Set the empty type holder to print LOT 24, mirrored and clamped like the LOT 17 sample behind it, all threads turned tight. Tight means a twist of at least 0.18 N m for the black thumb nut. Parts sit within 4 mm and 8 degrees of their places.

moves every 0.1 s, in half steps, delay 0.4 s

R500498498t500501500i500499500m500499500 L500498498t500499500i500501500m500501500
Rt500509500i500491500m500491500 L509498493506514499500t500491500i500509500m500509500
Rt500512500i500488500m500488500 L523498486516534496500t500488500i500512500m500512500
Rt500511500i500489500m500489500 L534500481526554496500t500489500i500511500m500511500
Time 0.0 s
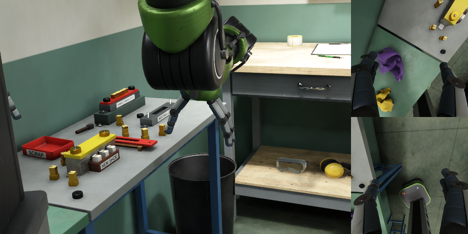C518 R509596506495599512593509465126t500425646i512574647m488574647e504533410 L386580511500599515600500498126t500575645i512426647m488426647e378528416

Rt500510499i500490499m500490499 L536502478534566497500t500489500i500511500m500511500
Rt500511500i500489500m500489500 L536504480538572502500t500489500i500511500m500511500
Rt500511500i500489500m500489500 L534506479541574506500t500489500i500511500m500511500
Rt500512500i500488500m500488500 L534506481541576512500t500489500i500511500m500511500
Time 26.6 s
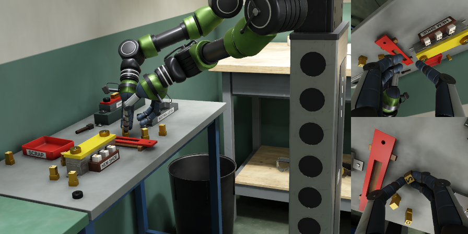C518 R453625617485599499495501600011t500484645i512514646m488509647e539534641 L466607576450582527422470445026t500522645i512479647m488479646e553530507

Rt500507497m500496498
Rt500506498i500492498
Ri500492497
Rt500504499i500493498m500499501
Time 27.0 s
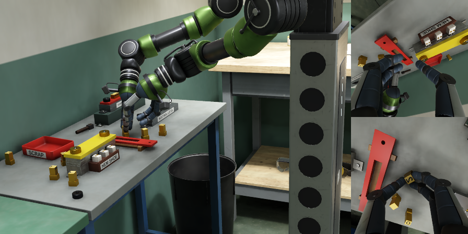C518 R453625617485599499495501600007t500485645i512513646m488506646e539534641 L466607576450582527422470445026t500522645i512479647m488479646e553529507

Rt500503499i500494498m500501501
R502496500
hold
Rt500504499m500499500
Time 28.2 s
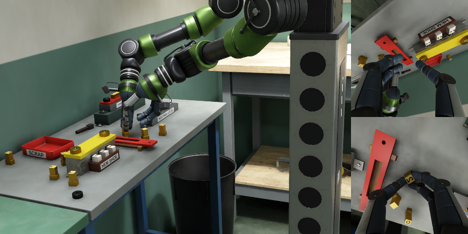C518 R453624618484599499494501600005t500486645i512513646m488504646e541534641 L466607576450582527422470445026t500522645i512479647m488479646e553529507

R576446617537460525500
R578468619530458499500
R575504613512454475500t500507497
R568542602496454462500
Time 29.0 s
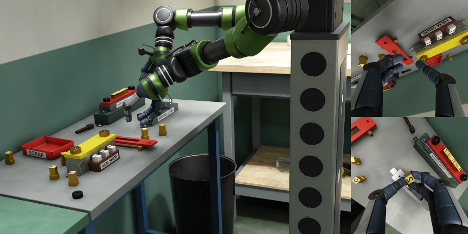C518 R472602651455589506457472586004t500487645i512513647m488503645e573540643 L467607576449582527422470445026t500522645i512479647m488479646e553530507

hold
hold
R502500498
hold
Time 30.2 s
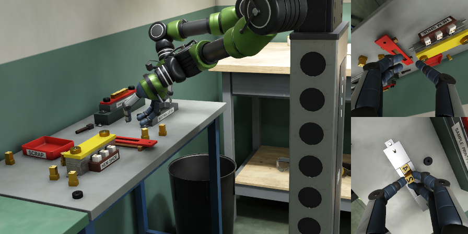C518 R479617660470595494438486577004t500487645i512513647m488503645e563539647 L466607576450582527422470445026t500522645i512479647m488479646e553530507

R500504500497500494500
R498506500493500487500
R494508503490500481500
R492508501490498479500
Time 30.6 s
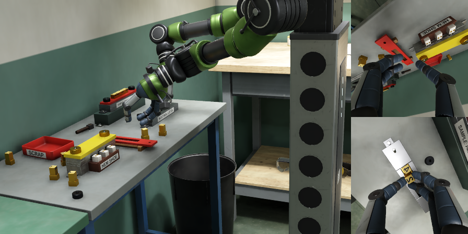C518 R479619660470595496440484578004t500487645i512513647m488503645e563539647 L466607576449582527422470445026t500522645i512479647m488479646e553530507

R492508501492496481500
R494508499494496484500
R498510498499496490500
R500506498502496496500
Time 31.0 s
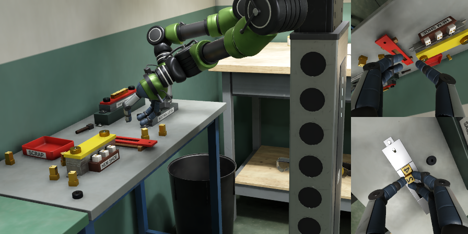C518 R479621660475597493439490579004t500487645i512513647m488503645e559539649 L466607576449582527422470445026t500522645i512479647m488479646e553530507

R502498500500500500500
hold
hold
R502498500
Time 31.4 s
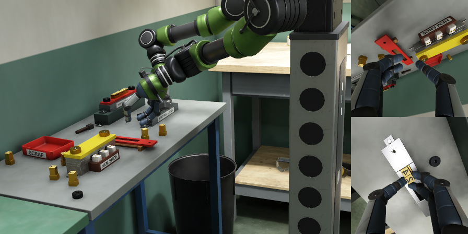C518 R477622660485598489437499578004t500487645i512513646m488503645e551537652 L466607576450582527422470445026t500522645i512479647m488479646e553530507

hold
hold
Rt500506498m500499500 L505502536519492486500
Rt500503499i500496498m500499500 L509506573536482472500
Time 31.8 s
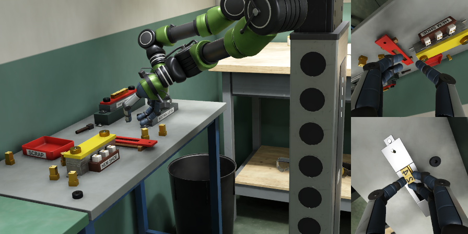C518 R477622660485598489437499578004t500487645i512513646m488503645e550537652 L466607576450582527422470445026t500522645i512479647m488479646e553530507

Rt500499500i500501500m500501500 L510514610548474459500
R502496500t500498500i500502500m500502500 L510524624550472453500
R502488500t500497500i500502500m500503500 L505536620550472451500
R503474506500502502500t500496500i500503500m500504500 L504540604544476452500
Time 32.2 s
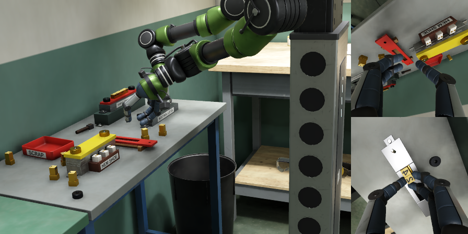C518 R477622660485598489437499578004t500487645i512513646m488503645e551537652 L466607577451582528422473443026t500522645i512479647m488479646e553530507

R501450532507510509500t500492500i500507500m500515501 L502530568531484465500
R500430564514522521500t500497500i500503500m500511501 L501514534516492480500
R500426602520532536500t500490500i500509500m500517501
R502436630521540548500t500493501 L502500502
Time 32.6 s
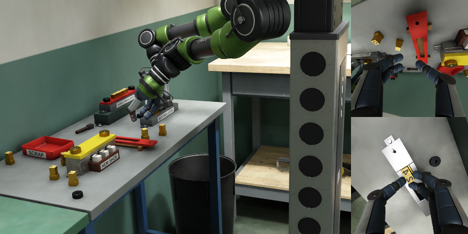C518 R477622660485598489437499578008t500485645i512515647m488505645e551537652 L468611597465582545430510429026t500522645i512479647m488479646e546535517

R502454648522542546500m500509500
R499468657522542538500t500498500m500504500
R497488657527542528500
R498504645528538519500
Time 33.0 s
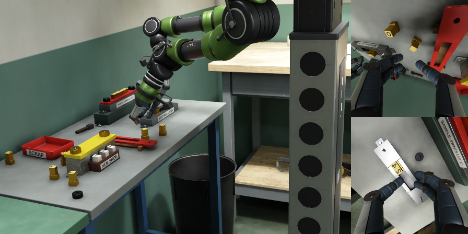C518 R477612669474597497446488583024t500478645i512521647m488518646e559539650 L468615606474580554439530427026t500522645i512479647m488479646e543537523

R502508600521526512500
R501504552513514507500
hold
hold
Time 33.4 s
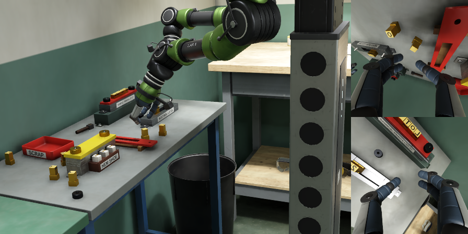C518 R476606695454587518473467590037t500472646i512526647m488526646e565539650 L468615606474580554439530427026t500522645i512479647m488479646e543537524

hold
hold
hold
hold
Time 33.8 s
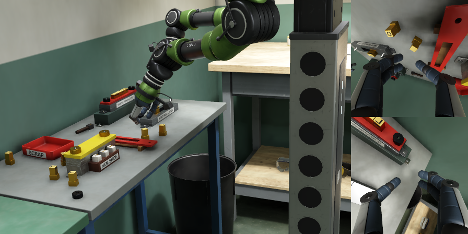C518 R476607708452582531485458589037t500472645i512527647m488526646e564539651 L468615606474580554439530427026t500522645i512479647m488479646e543537524

R500500496
hold
hold
R502498498
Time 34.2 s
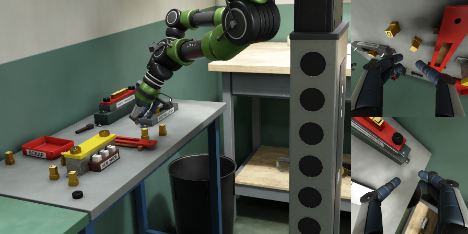C518 R476607708452582531485457589037t500472645i512527647m488526646e564539651 L468615606474580554439530427026t500522645i512479647m488479646e543537524

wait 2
L502520500500498500500
L504540502t500501500m500499500
L504548502t500498500i500503500m500502500
L504544500500498500500
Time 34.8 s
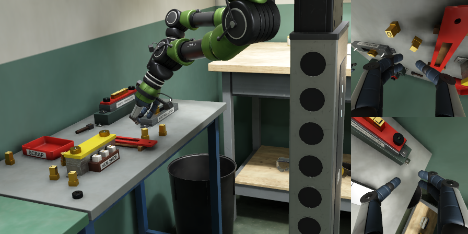C518 R476607708452582531485457589037t500472645i512527647m488526646e565539651 L468615606474580554439530427026t500522645i512479647m488479646e543537524

L502532498t500496500i500505500m500504500
L502522498t500496500i500505500m500504500
L502512498i500505500m500504500
Lt500496500i500505500m500504500
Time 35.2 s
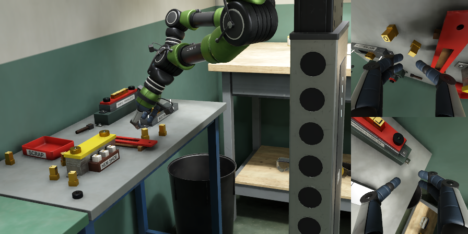C518 R476607708452582531485457589037t500472645i512527647m488526646e565539651 L468620606474580554439530426025t500522645i512479647m488479646e541538525

Lt500496500i500505500m500504500
Li500505500m500504501
Lt500501500i500500499m500504500
Li500500499m500505500
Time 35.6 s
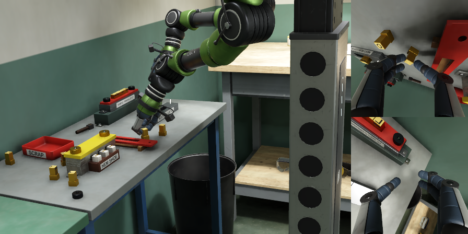C518 R476607708452582531485457589037t500472645i512527647m488526646e565539651 L468625606474580554440530426016t500517645i512484647m488483646e540538526

Lm500506500
hold
Lm500505500
Lt500497499i500502499m500501499
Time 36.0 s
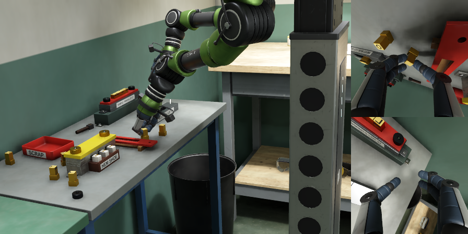C518 R476607708452582531485457589037t500472645i512527647m488526646e565539651 L468625606474580554440530426011t500515645i512487647m488488647e540538527

Lt500494498i500505499m500504498
Lm500502498
Li500505499m500503499
Li500505498m500502499
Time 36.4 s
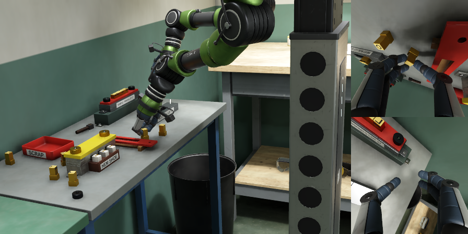C518 R476607708452582531485457589037t500472645i512527647m488526646e565539651 L468625606474580554440530426010t500516645i512486646m488493647e540538527

L500498498t500495499i500506498
hold
hold
Lt500494498i500507498m500502499
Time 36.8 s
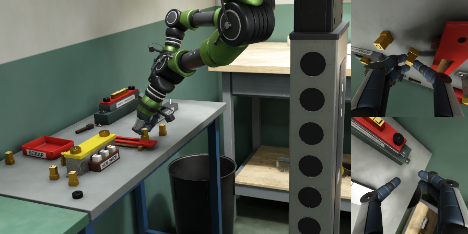C518 R476607708452582531485457589037t500472645i512527647m488526646e565539651 L468625606474580554440530426006t500514645i512487647m488495646e540538527

hold
hold
L503464528498512502500i500508497
L502430560494526505500t500494498
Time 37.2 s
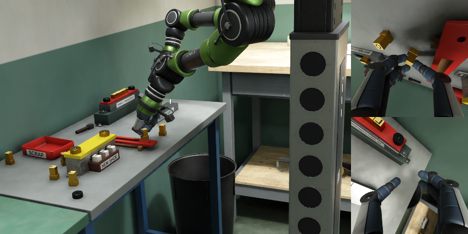C518 R476607708452582531485457589037t500472645i512527647m488526646e565539651 L468625606474580554440530426006t500514645i512487647m488495646e540538527

L503410596493540507500
L505410618491548507500t500493497i500509496
L509416634493554509500m500502499
L514426643493558509500
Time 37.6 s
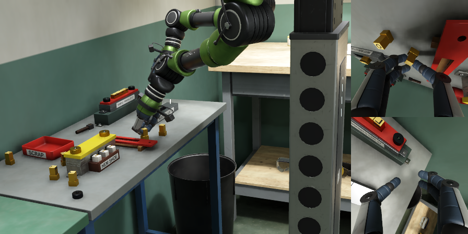C518 R476607708452582531485457589037t500472645i512527647m488526646e565539651 L468624607474580554439529427005t500514645i512487647m488496645e540538527

L522438647495562511500
L530454648497568510500m500502500
L540486641499574512500
L544522628501576512500
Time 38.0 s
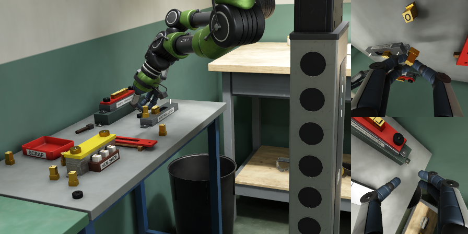C518 R476607708452582531485457589037t500472645i512527647m488526646e565539651 L469609625485582555421523444005t500514645i512488647m488496645e534539532

L535566593503564510500
L523590556505548508500
L512574523504528504500
L507542505
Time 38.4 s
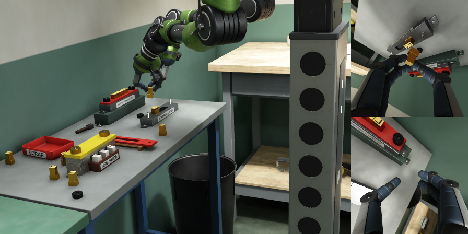C518 R476607708452582531485457589037t500472645i512527647m488526646e565539651 L474602651501583555404517477005t500513645i512487647m488496646e526540546

hold
hold
hold
hold
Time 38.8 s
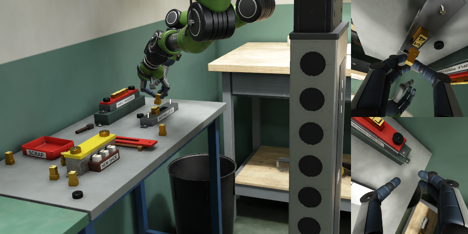C518 R476607708452582531485457589037t500472645i512527647m488526646e565539651 L479613664515583554401512509005t500513645i512487647m488496646e522539557

hold
hold
L500502496500500498500
L499506494500500496500
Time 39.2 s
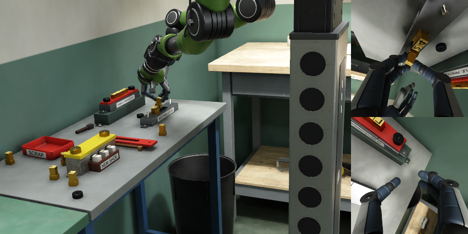C518 R476607708452582531485457589037t500472645i512527647m488526646e565539651 L479615664516583554401512511005t500513645i512487647m488496646e522539557

L499510492499500494500
L499512494
L500512496i500510496m500501500
L502510496
L504506498
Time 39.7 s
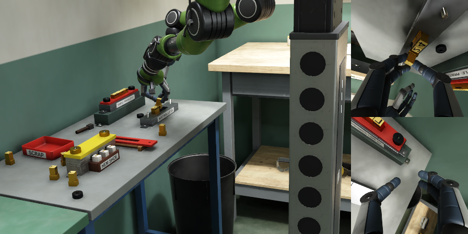C518 R476607708452582531485457589037t500472645i512527647m488526646e565539651 L479616663517583554401513510005t500513645i512487647m488496646e521539558

L502504498498500496500
L498506500495500488500
L494508501492500483500
L492510501492500481500
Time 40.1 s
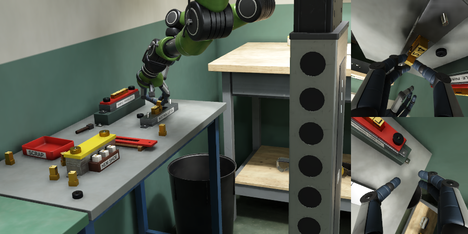C518 R476607708452582531485457589037t500472645i512527647m488526646e565539651 L479618663518582554402515510005t500513645i512488647m488496646e521538558

L492510499492502481500
L492510497492504483500
L494508497495506488500
L498510496499506492500
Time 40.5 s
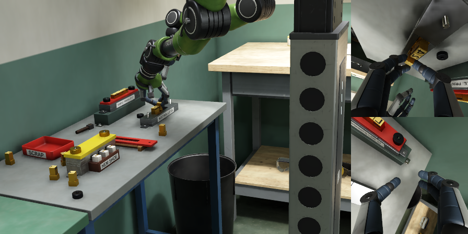C518 R476607708452582531485457589037t500472645i512527647m488526646e565539651 L478620663524583551403522510005t500514645i512488647m488496646e519538561

hold
hold
hold
hold
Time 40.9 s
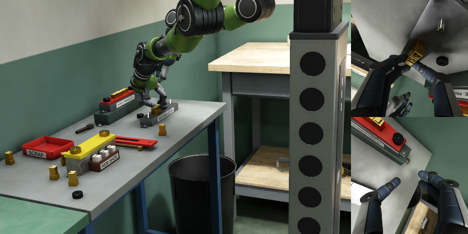C518 R476607708452582531485457589037t500472645i512527647m488526646e565539651 L477622663532582547406531511005t500513645i512488647m488496646e515536565

L502502498t500495498i500509496m500500499
Lt500498500i500504499m500501500
Lt500501500i500499500m500499500
Lt500502500i500498500m500498500
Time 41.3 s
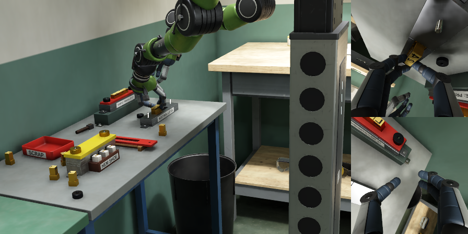C518 R476607708452582531485457589037t500472645i512527647m488526646e565539651 L477622663534581548406532512004t500513644i512487647m488496646e515536566

Lt500504500i500497500m500497500
Lt500505500i500496500m500495500
Lt500508500i500493500m500484500
Lt500505501i500495500m500483500
Lt500504501m500489500
Lm500496501
Lt500503501
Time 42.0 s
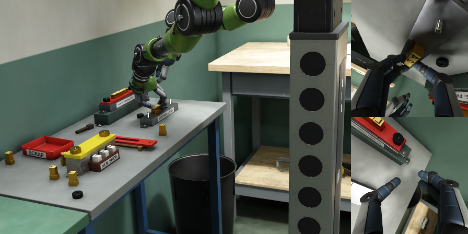C518 R476607708452582531485457589037t500472645i512527647m488526646e565539651 L477623663534581547406532512012t500517645i512483647m488492646e514536566

Lt500504501m500501500
L502498498
L502490498t500505502
L502480496500498500500
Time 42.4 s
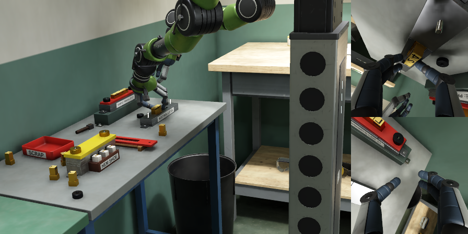C518 R476607708452582531485457589037t500472645i512527647m488526646e565539651 L477622663534581547406532512025t500520645i512479647m488478647e515536566

L494466482496482498500
L482456464491460495500t500499500
L468450435489440493500t500498499
L453452406491428493500
L443456383495424490500t500498499
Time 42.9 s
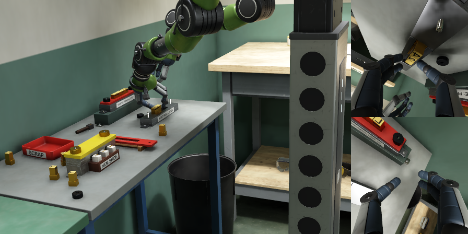C518 R476607708452582531485457589037t500472645i512527647m488526646e565539651 L477621663533581548406532511029t500525646i512479647m488479646e515536565

L435462370501422490500
L433466364505424489500
L433470362507426489500
L431474362507428487500
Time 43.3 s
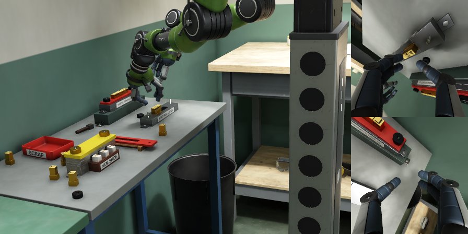C518 R476607708452582531485457589037t500472645i512527647m488526646e565539651 L471613652520583552409535478027t500523646i512479647m488479646e520539557

L430478360505430485500
L430480360504432482500
L432482360500432480500
L430484360498434476500
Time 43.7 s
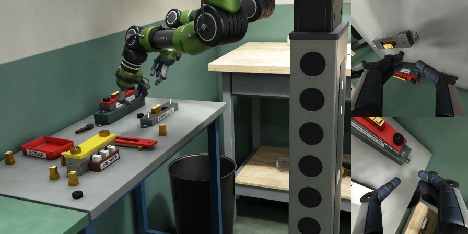C518 R476607708452582531485457589037t500472645i512527647m488526646e565539651 L459607629500581559430542443026t500522645i512479647m488479646e527540544

L430488360495434472500
L428490360491436467500
L430494360488436463500
L428496358484436459500
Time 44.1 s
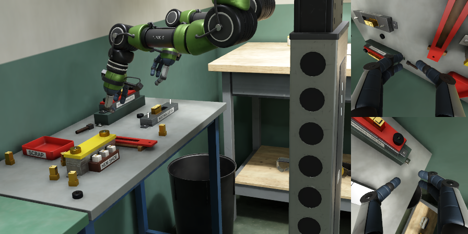C518 R476607708452582531485457589037t500472645i512527647m488526646e565539651 L447604606485580558463549422026t500522645i512479647m488479646e533540539

L428500358484434455500
L428504360481434454500
L431510362481432454500
L433520368482432456500
